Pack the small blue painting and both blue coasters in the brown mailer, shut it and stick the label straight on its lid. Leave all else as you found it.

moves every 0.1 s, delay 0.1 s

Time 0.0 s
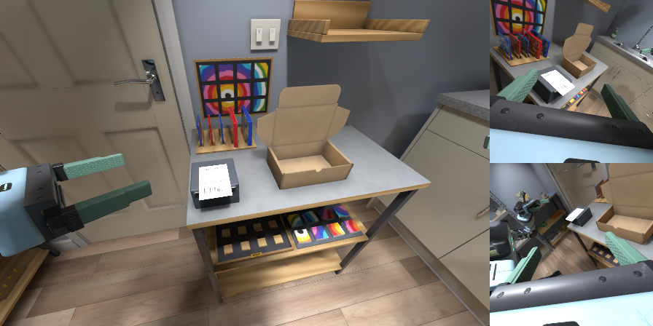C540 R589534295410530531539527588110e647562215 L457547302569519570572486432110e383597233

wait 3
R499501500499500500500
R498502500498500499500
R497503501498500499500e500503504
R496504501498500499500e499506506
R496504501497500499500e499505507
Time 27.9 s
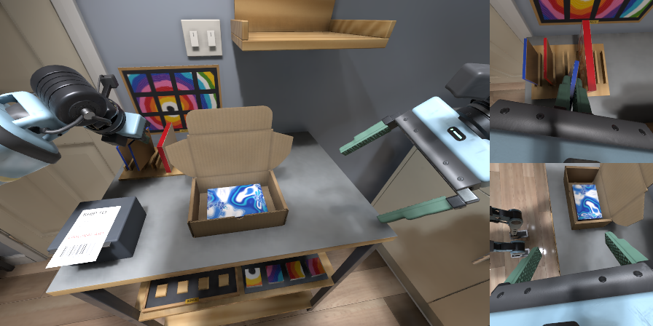C540 R548553302438577516486469594110e641543256 L431567353499576565598514485007e380545261

L519489457501518507500
L520489459501518507500
L523491460501518506500
L526493462501518505500
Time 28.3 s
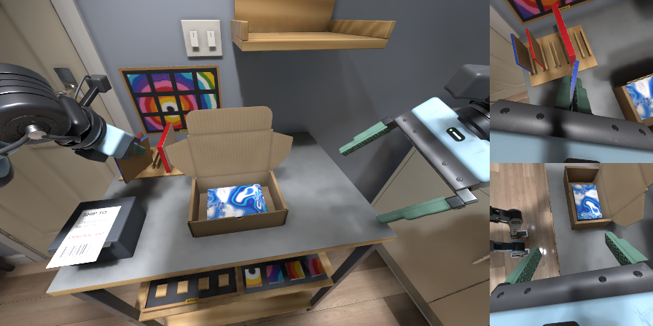C540 R548553302438577516486469594110e641543256 L439562335509575565589524460007e375544254

L528496466501518505500e495494494
L530498471502519504500
L533501478503519504500
L536502484503518504500
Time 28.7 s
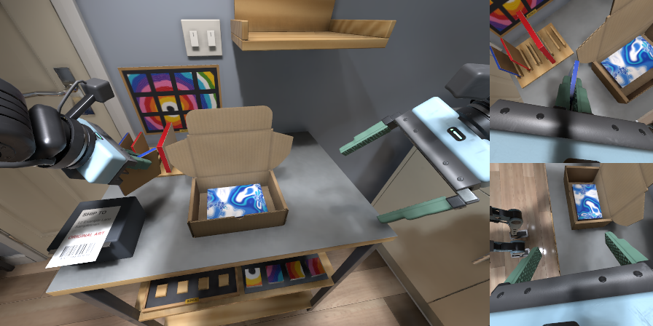C540 R548552302438577516486469594110e641543257 L451560321521574564573532439007e374542253

L539503491504518503500
L540503497505518503500
L540504502506518503500e518502519
L541503504506517503500e519502520
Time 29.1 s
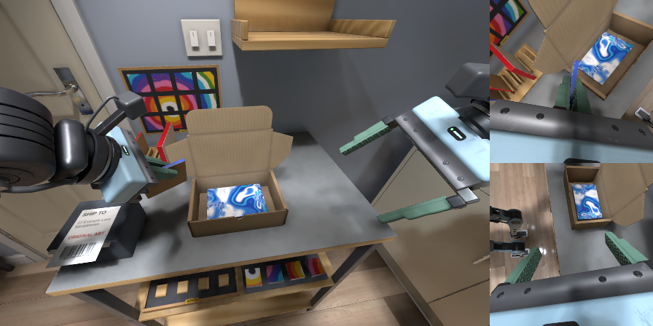C540 R548552302438577516486469594110e641543257 L466561317532572562555539426007e378543259

L542504506506517502500e521502520
L542505507507517503500
L541505508507517503500
L540506508507517503500
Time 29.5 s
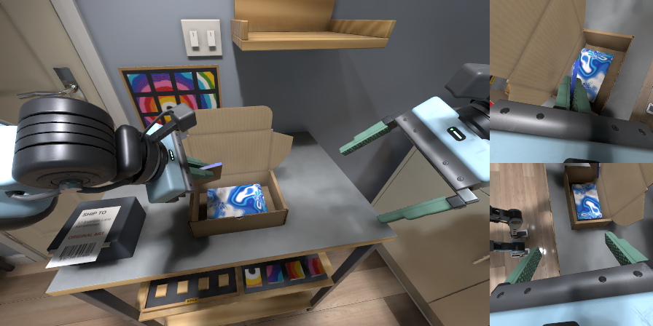C540 R548553302438577516486469594110e641543257 L484563320544568558533548419007e387544267

L534506507506515503500
L526505506505511502500
L514502503503506501500
L505501501
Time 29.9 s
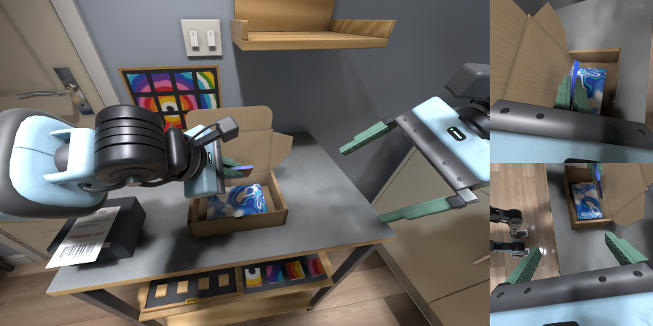C540 R548553302438577516486469594110e641543257 L500566323554565553512557419007e397547274

hold
hold
L499511505
L498522509
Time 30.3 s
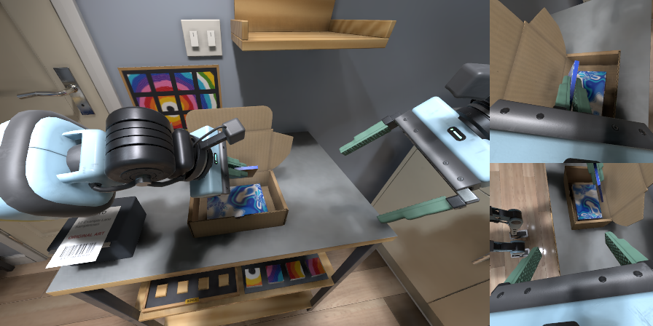C540 R548553302438577516486469594110e641543257 L500568324554565553511557419007e397548275

L498526509
L498522507500499500500e498511498
L499520504e500508499
L499517502500500500513
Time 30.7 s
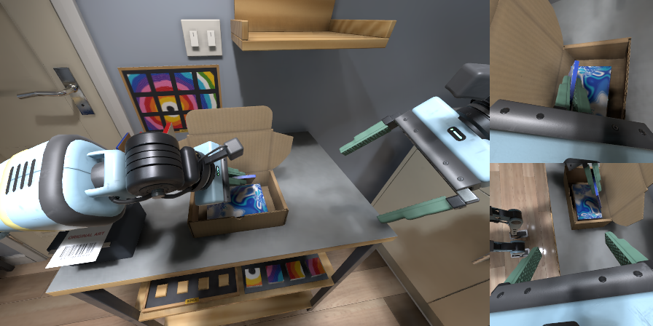C540 R548553302438577516486469594110e641543256 L499577327554565554512557419007e397553274

L499511502499499501500
L498503502498498503524
L497501501496495506500
L496502500494493509510
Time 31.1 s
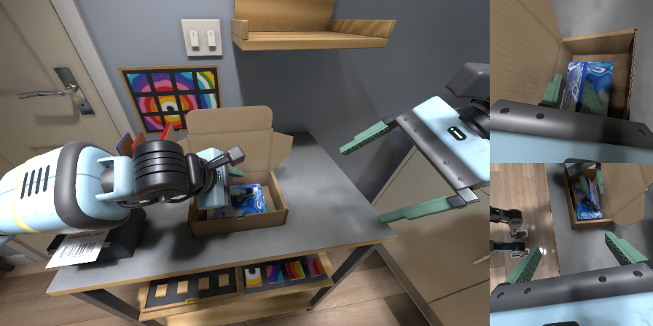C540 R548552302438577516486469594110e641543257 L498581328549569553512555417033e399553275

L496504499492492512500
L496505499492492512509
L496506498492493512500
L495507497492493512505
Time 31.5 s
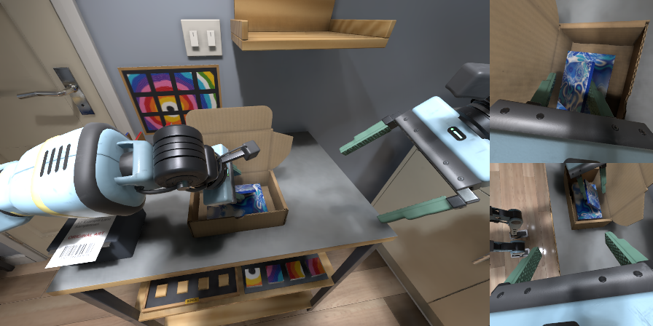C540 R548552302438577516486469594110e641543257 L497583327530582549513547413052e406547279

L497508496492494512500
L498510495493495511500
L499509495496497506500
L499509494
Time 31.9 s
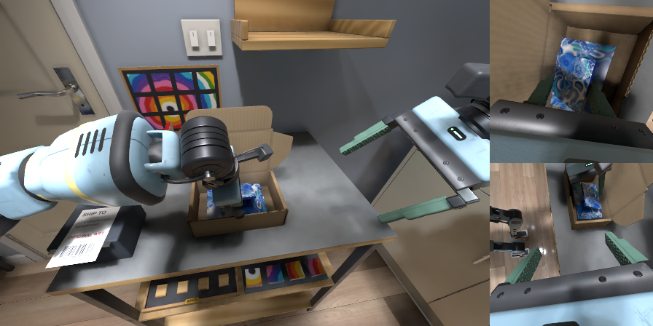C540 R548552302438577516486469594110e641543257 L496587325515589542513541410057e413544282

L499508493
L500505494
L501502494
L500498494
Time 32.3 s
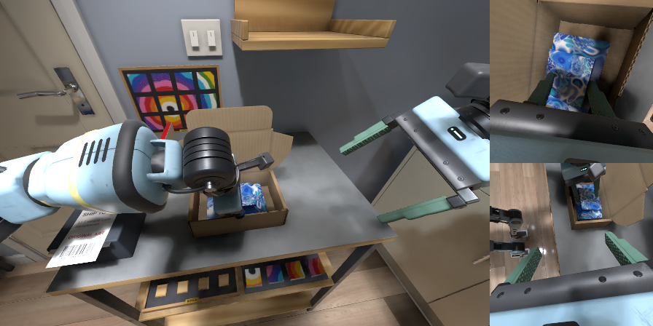C540 R548552302438577516486469594110e641543257 L496589323515589542513541410057e413546282

L499485494
L497471493500499500472e498482499
L490465493500497499500e492478496
L481467493501493497500
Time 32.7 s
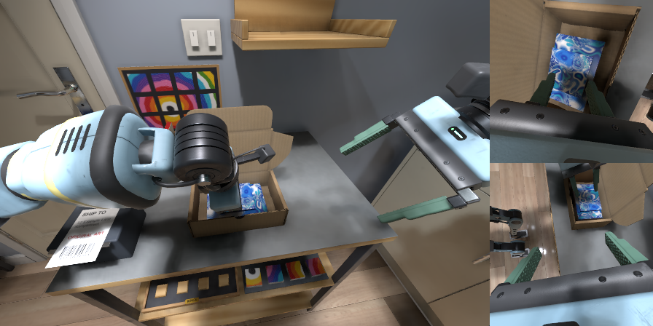C540 R548552302438577516486469594110e641543257 L494579320514589543515540410039e411539281

L470479496501488495500
L462491500501484493500
L459497502501483492500
L459497502501483492500
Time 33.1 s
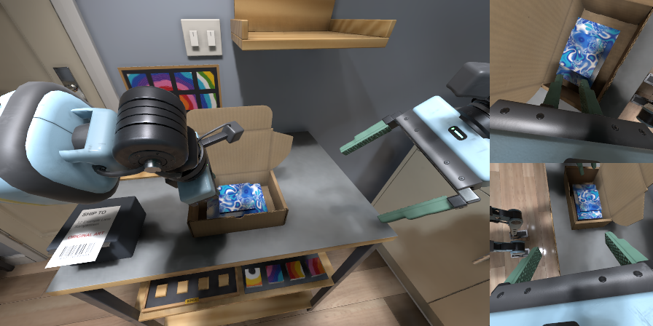C540 R548552302438577516486469594110e641543256 L479573319514587547538539416029e398539275

L459498503501482493500
L459497506502482493500
L459497509502482492500e474503478
L460497513501482492500e475502478
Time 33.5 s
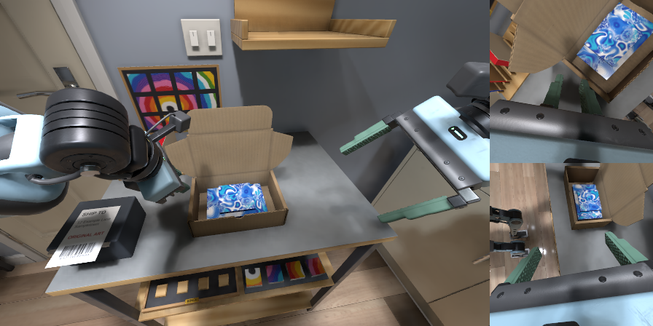C540 R548552302438577516486469594110e641543256 L461571322510585552563535431029e385541265

L461497518501483492500
L462498523502483493500
L463498526502482493500
L464497528502482492500
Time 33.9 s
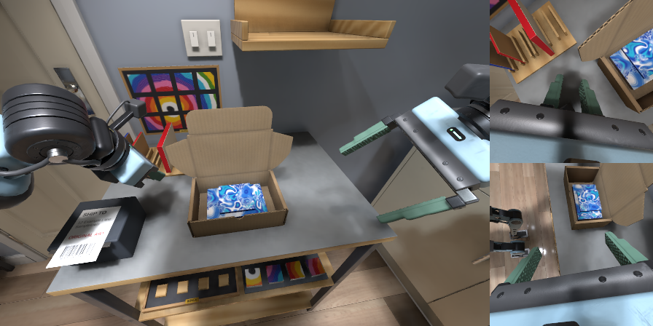C540 R548553302438577516486469594110e641543256 L444571331506582556582528451029e378544259

L464496530502482492500
L464497530502483492500
L464497530502483492500
L464497530502482492500
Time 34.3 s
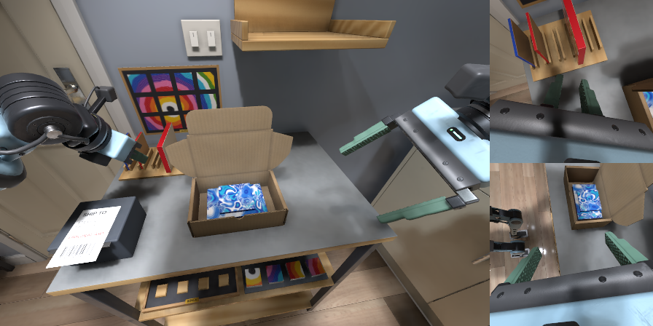C540 R548553302438577516486469594110e641543256 L428569344501581559595517475029e377546257

L464497531502482492500e503498504
L465497531502483492500
L464496530502483493500
L466498529502483493500
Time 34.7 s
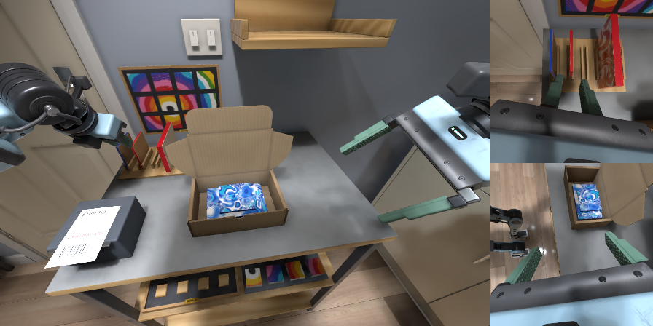C540 R548552302438577516486469594110e641543257 L413568357495580560600506501029e379545259

L475504525502488495500
L486509520502493497500
L494507511501497499500
hold
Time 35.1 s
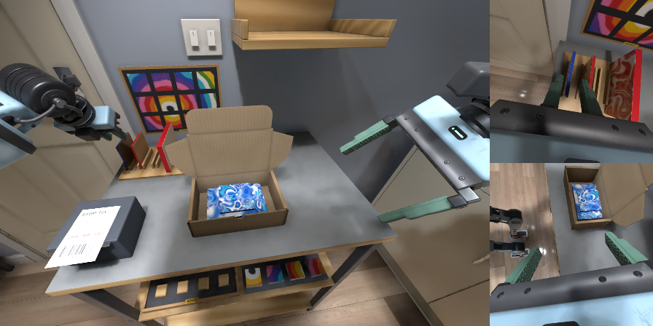C540 R548552302438577516486469594110e641543257 L405570365492579561599500514029e382546262

hold
L500500500
L500501501
L499507506
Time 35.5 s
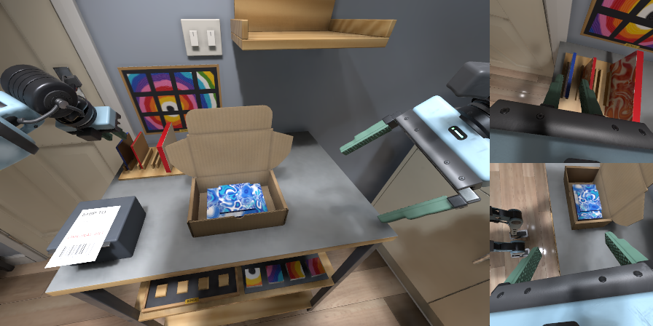C540 R548552302438577516486469594110e641543257 L405570365491579561599500514029e382546262

L499514511
L498518514
L498518514
L498516512
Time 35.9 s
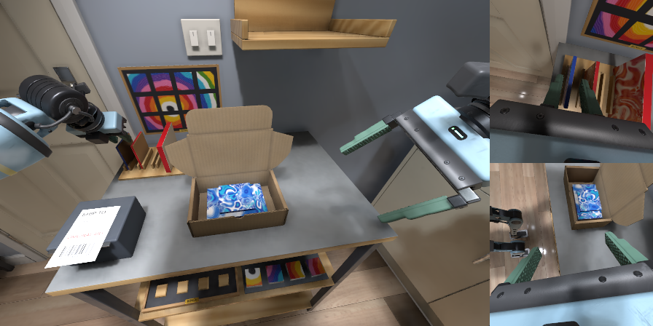C540 R548552302438577516486469594110e641543257 L404576370491579561599500514029e384548265

L499512510
L499507506
hold
hold
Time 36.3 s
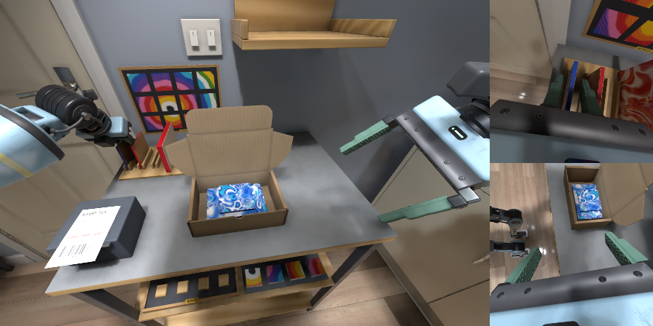C540 R548552302438577516486469594110e641543257 L404580374491579561599500514029e387550267

L501500499500500500494
L500500500
L500500500500500500494
hold
